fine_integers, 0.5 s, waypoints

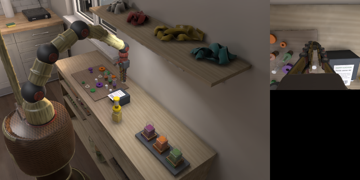R 722 114 107, 0 1 -100, -1 -100 -1, 11. Base. Camera -130 -1107 1112, 50 63 -60, 79 -61 2
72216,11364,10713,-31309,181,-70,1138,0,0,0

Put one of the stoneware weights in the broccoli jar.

67736,-7763,15308,-31381,173,27,725,15,-2,1
